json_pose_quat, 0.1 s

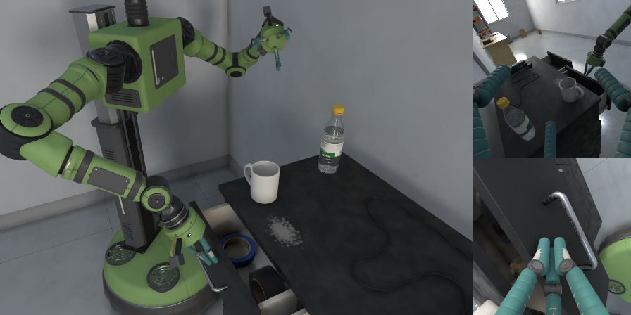R 432 -409 132, 48 12 -87, -60 -68 -42, 7. L 450 94 507, 25 -96 -11, -94 -27 21, 102. Camera 668 -919 793, -27 80 -55, 95 32 0
{"right": {"position": [0.432, -0.409, 0.132], "rotation": [0.153, -0.893, 0.373, -0.203], "gripper": 0.007}, "left": {"position": [0.450, 0.094, 0.507], "rotation": [0.463, 0.633, -0.391, 0.481], "gripper": 0.102}}

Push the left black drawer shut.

{"right": {"position": [0.471, -0.370, 0.134], "rotation": [0.155, -0.892, 0.372, -0.205], "gripper": 0.009}, "left": {"position": [0.451, 0.094, 0.507], "rotation": [0.464, 0.633, -0.391, 0.481]}}
